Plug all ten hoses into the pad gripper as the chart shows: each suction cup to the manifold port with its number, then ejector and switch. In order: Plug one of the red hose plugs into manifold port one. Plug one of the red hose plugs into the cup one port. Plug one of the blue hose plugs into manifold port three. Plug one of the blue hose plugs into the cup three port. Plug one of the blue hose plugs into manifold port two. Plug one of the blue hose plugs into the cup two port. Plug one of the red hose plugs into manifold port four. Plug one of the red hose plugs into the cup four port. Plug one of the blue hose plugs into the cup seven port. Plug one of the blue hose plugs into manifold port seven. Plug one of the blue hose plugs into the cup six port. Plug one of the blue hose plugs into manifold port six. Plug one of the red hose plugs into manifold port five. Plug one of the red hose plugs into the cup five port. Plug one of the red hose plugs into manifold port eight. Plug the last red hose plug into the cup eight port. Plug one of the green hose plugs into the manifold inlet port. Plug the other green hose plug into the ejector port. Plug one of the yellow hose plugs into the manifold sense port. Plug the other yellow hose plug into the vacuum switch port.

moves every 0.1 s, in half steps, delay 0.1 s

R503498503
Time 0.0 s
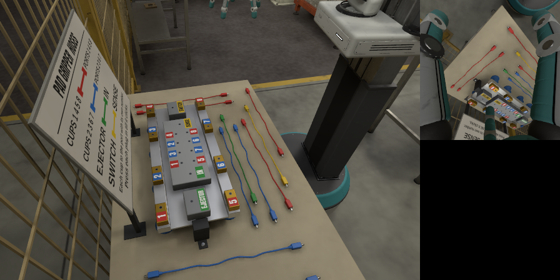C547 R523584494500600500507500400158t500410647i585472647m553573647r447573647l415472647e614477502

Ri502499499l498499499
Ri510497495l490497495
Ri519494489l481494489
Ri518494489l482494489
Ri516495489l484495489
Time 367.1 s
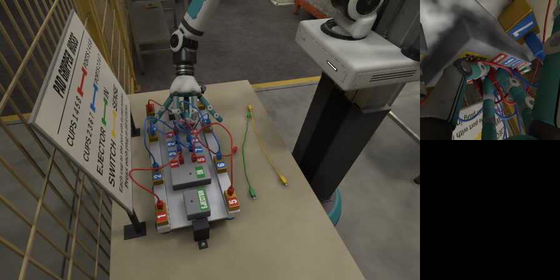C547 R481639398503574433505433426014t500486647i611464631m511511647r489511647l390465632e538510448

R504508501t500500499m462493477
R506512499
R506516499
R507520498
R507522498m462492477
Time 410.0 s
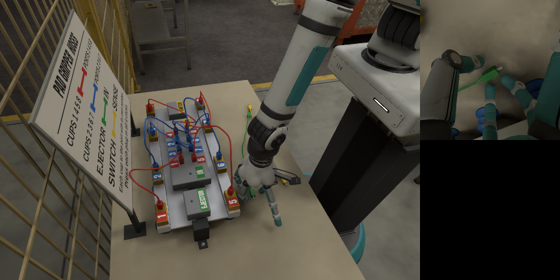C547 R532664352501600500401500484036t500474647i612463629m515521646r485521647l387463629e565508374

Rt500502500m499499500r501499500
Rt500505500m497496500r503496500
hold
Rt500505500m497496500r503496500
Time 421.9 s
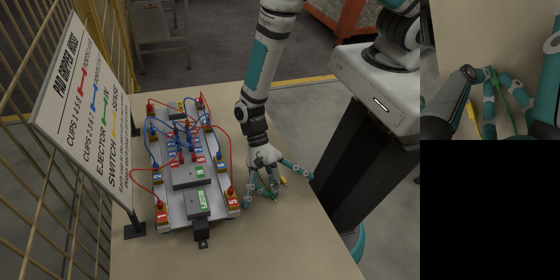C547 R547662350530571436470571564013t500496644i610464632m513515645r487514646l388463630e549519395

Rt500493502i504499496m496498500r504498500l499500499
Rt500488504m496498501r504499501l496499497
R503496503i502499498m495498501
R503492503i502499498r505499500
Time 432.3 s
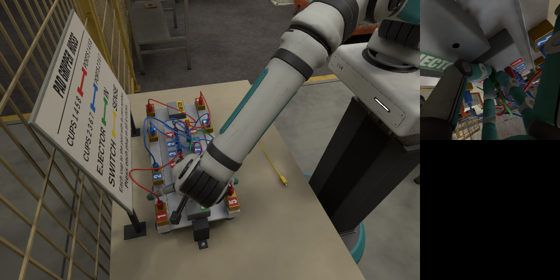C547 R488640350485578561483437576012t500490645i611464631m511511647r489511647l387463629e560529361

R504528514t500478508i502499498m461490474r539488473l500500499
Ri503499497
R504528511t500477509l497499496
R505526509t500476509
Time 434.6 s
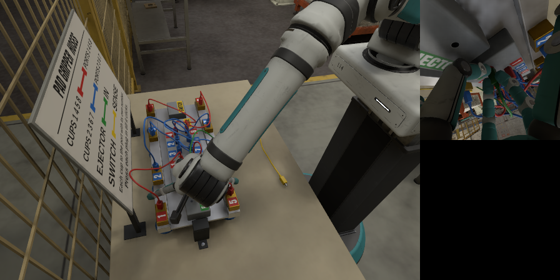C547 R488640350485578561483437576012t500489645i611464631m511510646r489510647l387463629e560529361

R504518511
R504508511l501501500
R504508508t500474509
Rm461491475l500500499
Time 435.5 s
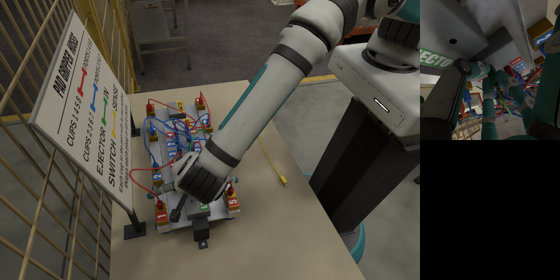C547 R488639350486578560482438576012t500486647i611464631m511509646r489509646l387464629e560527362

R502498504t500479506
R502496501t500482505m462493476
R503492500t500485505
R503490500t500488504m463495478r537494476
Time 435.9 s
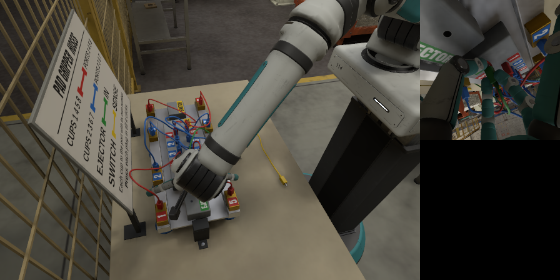C547 R487638351486578561482437576015t500479649i611464631m511506645r489507644l387463629e560527362

R503488503t500492502r537494477
R503488503t500496501m463496479r537495478
Rt500501500m464497480
Rt500508498r537495479
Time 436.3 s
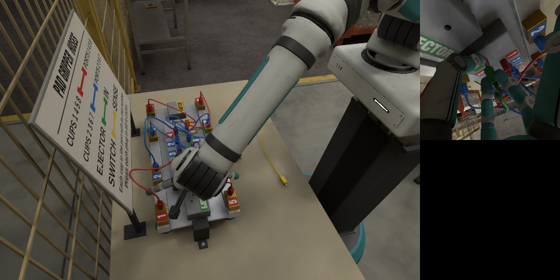C547 R487635350486578561482437576021t500471652i611464630m511506645r489506644l387463629e561525363

Rt500512496m464497481r537496480
Rt500511496m464498481
Rm464498482r537496480
R500496503m464499482r537497481
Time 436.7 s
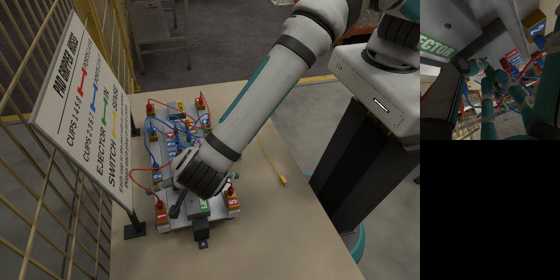C547 R488635350486578561482437576013t500482648i612464630m511507645r489507645l387463629e561525363

R503492503t500502499
R505484504m464499482r536498481
R507474503
R507464503m465500483r536498481
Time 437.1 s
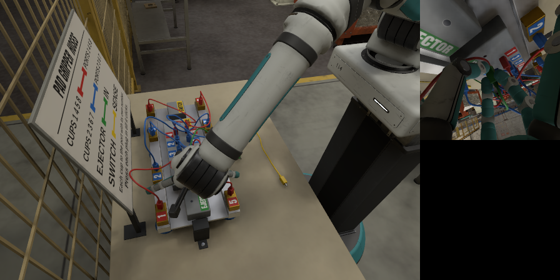C547 R488634350486578561482437576011t500485647i612464630m511507645r489507645l387463629e561524363

R507460503r536499482
R506462505
R506470505m465501484
R505480504r535500482
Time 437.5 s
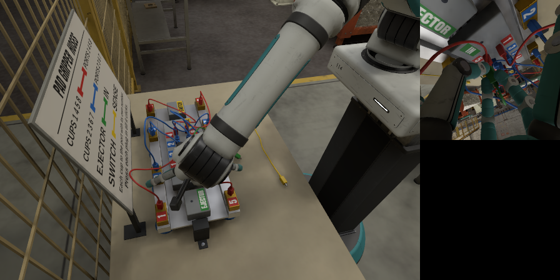C547 R489626351486578561482437576011t500486647i612464630m511507645r489507645l387463629e564518365

R503490503r535500483
Rm465502484r535500483
Rr535501483
Rm465502485
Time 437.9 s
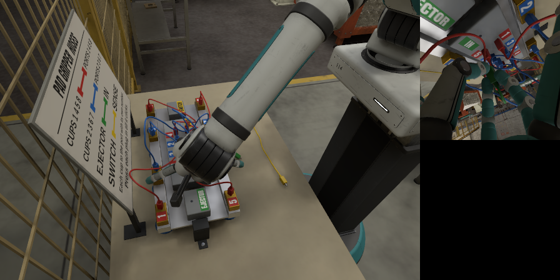C547 R489624351486578561482437576011t500486647i612464630m511508646r489508646l387463629e564517365

Rm465502485
Rr535501483
Rm465502484
hold
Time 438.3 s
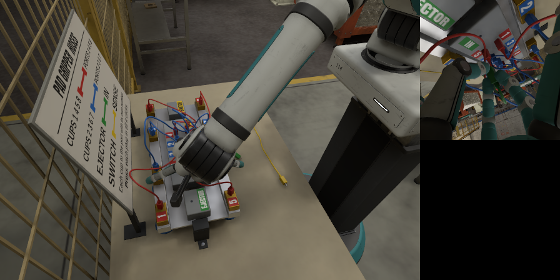C547 R489624351486578561482437576013t500486647i612464630m511509647r489509646l387463629e564517365

R499500502
R490506500
R481514498500500503500
R477524497
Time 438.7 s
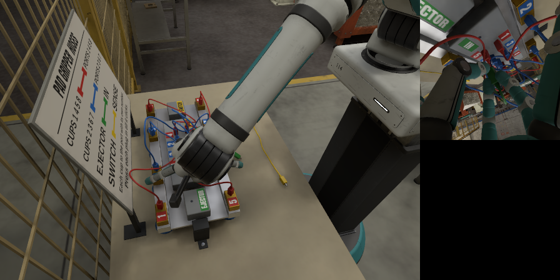C547 R488625351486578561482437576014t500486646i612464630m511511647r489511647l387463629e564518365

R474530497500500503500r536499483
R478536498500500503500m465500483
R486538499
R494532501500500503500r536498482
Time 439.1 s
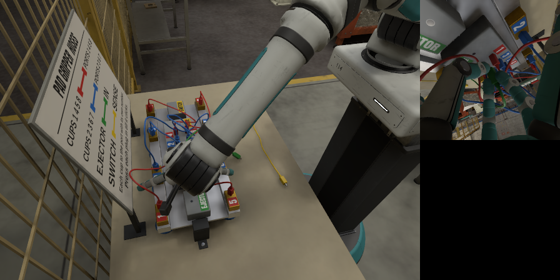C547 R483631350485577562484436575015t500486646i612464630m511511647r489511647l387463629e560526363

R500524503
R509514505
R518506507m464499482
R528498510m464498482r536497481
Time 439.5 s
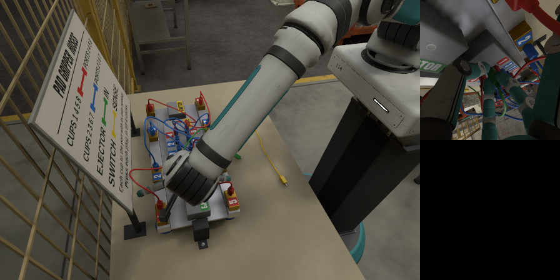C547 R483637350484577562484436575015t500486646i612464630m511511647r489511647l387463629e559530362

R535496511
R540496512
R542498511
R541498513m464498481
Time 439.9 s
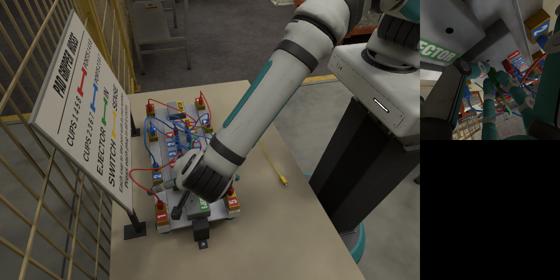C547 R489637351484577562484436575015t500486646i612464630m511511647r489511647l387463629e561524362

R541498513r536496480
R537498512m464497481
R531498510
R518498507
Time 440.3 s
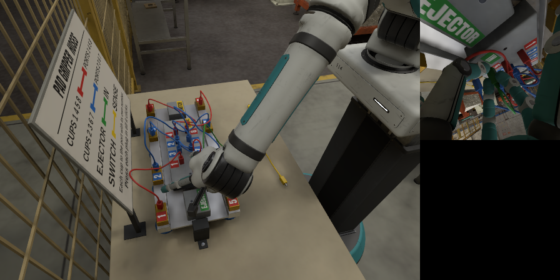C547 R498637353483577562484436575014t500486646i612464630m511511647r489511647l387463629e565519363

R503496503
R484492500
R472490500m464497481r537496480
R461492497
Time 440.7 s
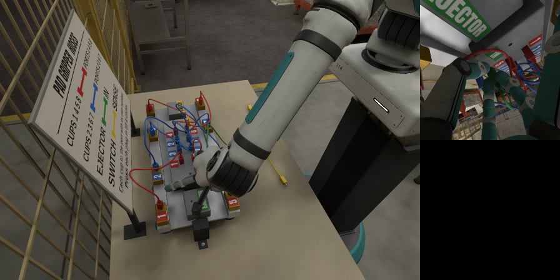C547 R498637353484577562484436575014t500486646i612464630m511511647r489511647l387463629e565518363

R458494494
R463496495
R471496497r537495480
R484498500m464497480
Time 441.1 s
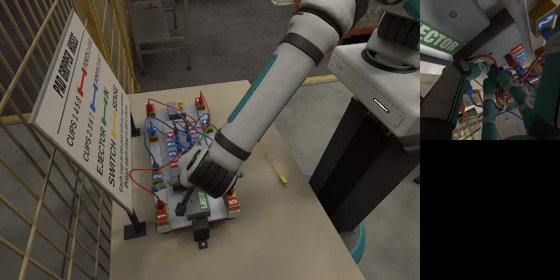C547 R490636352484577562484436575014t500486646i612464630m511511647r489511647l387463629e562523363

hold
Rm463496480
R502498501
Rr537495479
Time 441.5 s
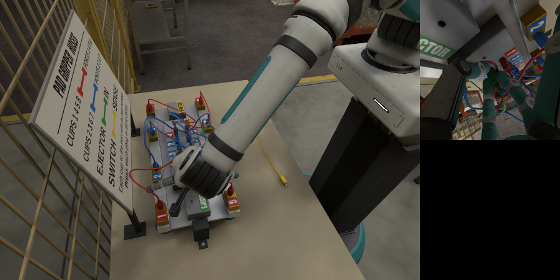C547 R488636352484577562484436575014t500486646i612464630m511511647r489511647l387463629e561524363

hold
hold
hold
R506498502
R510500503
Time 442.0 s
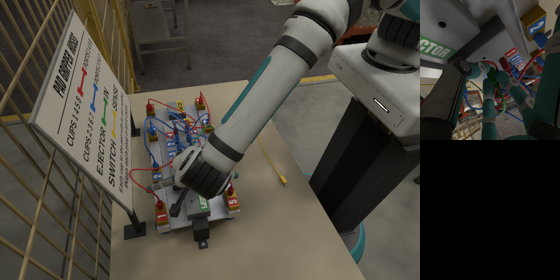C547 R487636352484577562484436575014t500486646i612464630m511511647r489511647l387463629e561524363

R517504504m463496480
R522506505
R517504504
R513500503
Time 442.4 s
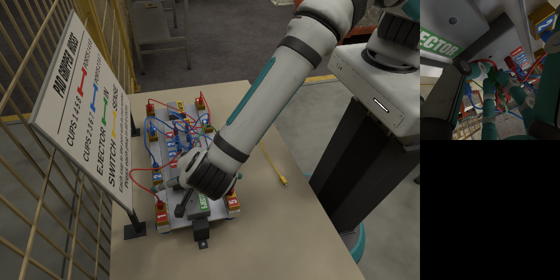C547 R491637352484577562484436575014t500486646i612464630m511511647r489511647l387463629e562523363

R507500503m463495480
hold
hold
hold
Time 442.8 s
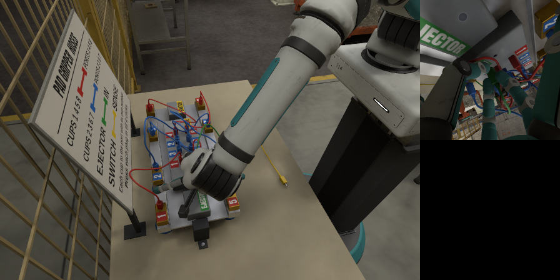C547 R492637352484577562484436575014t500486646i612464630m511511647r489511647l387463629e562522362

R494498501
R487498497r537494479
R479500494
R475500493
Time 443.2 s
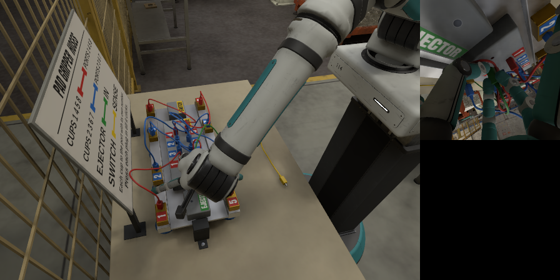C547 R490637351484577562484436575014t500486646i612464630m511511647r489511647l387463629e562524362

R472500493
R471496494m462495479
R478494498r537494478
R490492502
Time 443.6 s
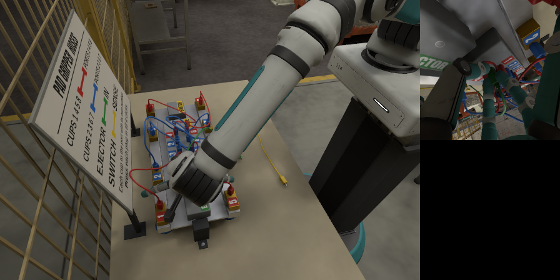C547 R484637349484577562484436575013t500486646i612464630m511510647r489510647l387463629e559529362

R509492508
R522490510t500499500m462495479
R525490507
R521492506
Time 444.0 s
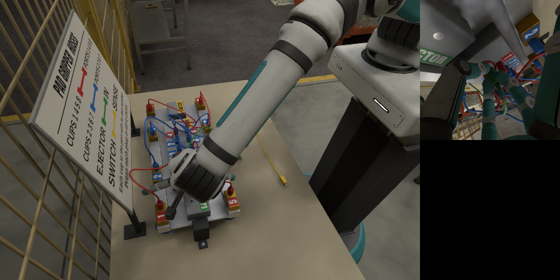C547 R486636351484577562484436575014t500486646i612464630m511510647r489510647l387463629e560527362

hold
Rm462494479
R502498504
hold
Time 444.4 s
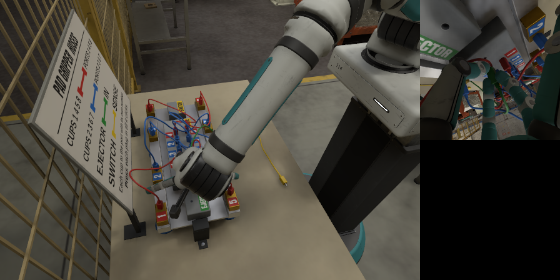C547 R488636351484577562484436575014t500485646i612464630m511510647r489510647l387463629e561524362

Rr538494478
R502498501
R497500500
R493502497
R489506494
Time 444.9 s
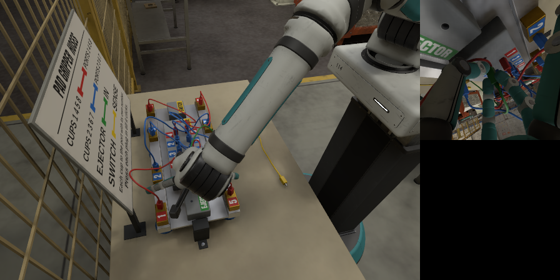C547 R487636351484577562484436575014t500485646i612464630m511510647r489510647l387463629e561525362

R491508492m463495479
R504506498
R518504507
R527500511
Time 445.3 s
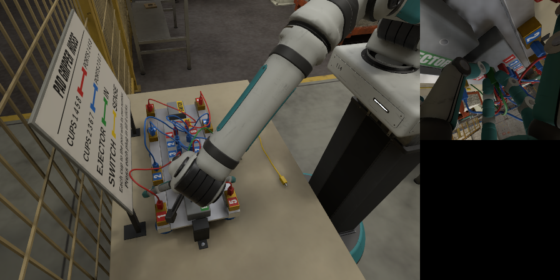C547 R486638349484577562484436575014t500485646i612464630m511510647r489510647l387463629e560528362

R531500515r538494478
R533500516
R533500516
R531498515
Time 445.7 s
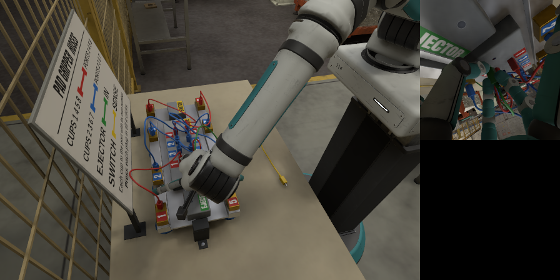C547 R492638352484577562484436575014t500485646i612464630m511510647r489510647l387463629e562523362

R531498515
R531498515
R531498515
R527498511m463496479
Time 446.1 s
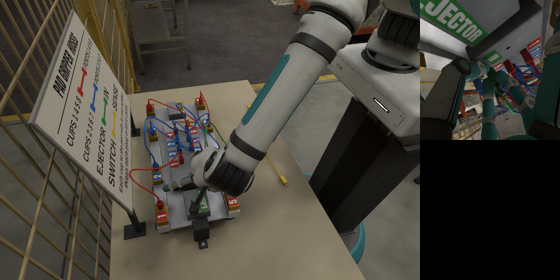C547 R498638354483577562484436575014t500485646i612464630m511510647r489510647l387463629e565519363

R521496509
hold
Rt500501501
R500498503
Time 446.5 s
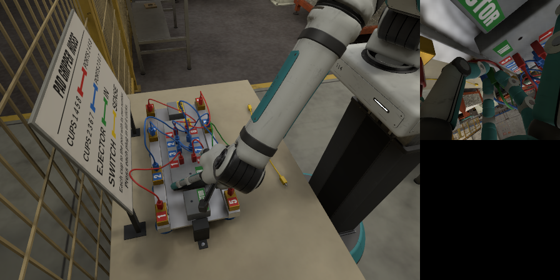C547 R503638356484577562484436575014t500485646i612464630m511510647r489510647l387463629e566516363

hold
hold
R495494496
R485490490
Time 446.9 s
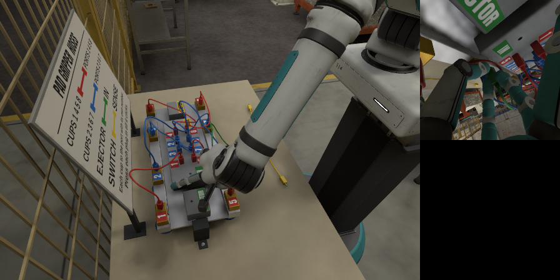C547 R502638356484577562484436575013t500486647i612464630m511510647r489510647l387463629e566516363

R471486484t500500499
R461488484
R456492488m464496479
R455494492t500499500r538493477
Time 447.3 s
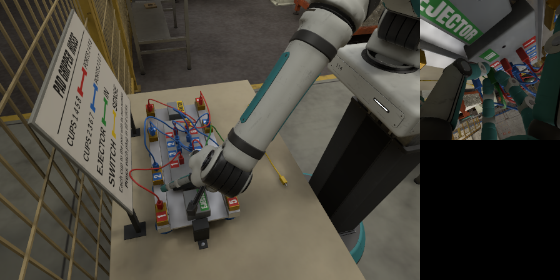C547 R495636352484577562484436575013t500486646i612464630m511510647r489510647l387463629e565519363

R463496495
R473498499
R486498501
hold
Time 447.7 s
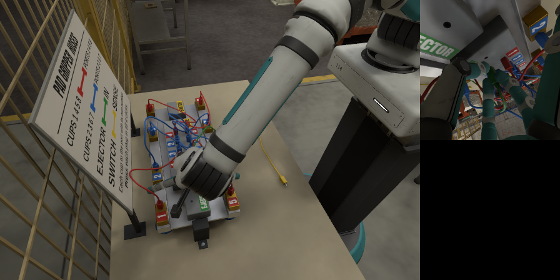C547 R488636351484577562484436575013t500485647i612464630m511510646r489510646l387463629e561524363

Rr538494478
hold
hold
R500504503
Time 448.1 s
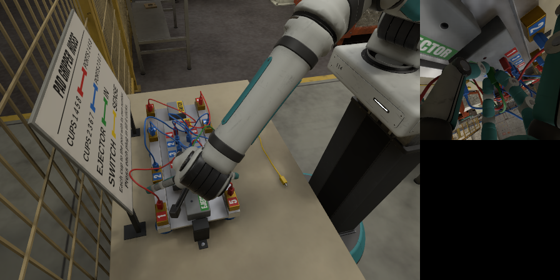C547 R488636351484577562484436575013t500485647i612464630m511510646r489510646l387463629e561524363

R500512503498498499500
R500512503
R500508503500500500500
R502508501
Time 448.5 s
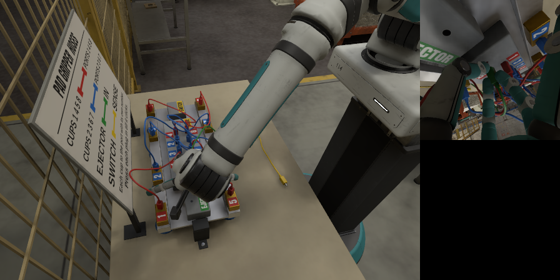C547 R487638351484577561483436575013t500485647i612464630m511510646r489510646l387463629e561526362

R502510501m464497480
R503510500
R503510500
R502510501
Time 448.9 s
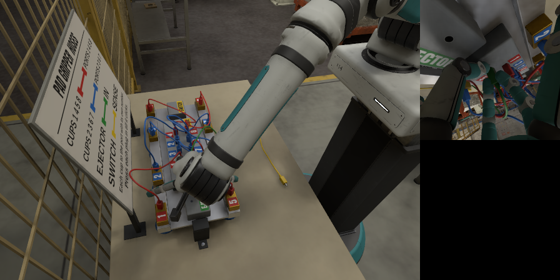C547 R488639351484577562484436575014t500485647i612464630m511510646r489510646l387463629e560527362

Rm463496480
hold
hold
R502510504
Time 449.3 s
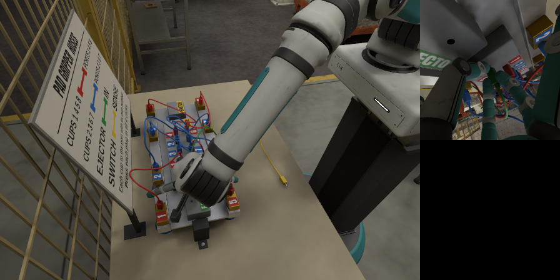C547 R488640351484577562484436575014t500485647i612464630m511510646r489510647l387463629e560528362

R503514505
R502518507
R504522508
R502524507m463495480
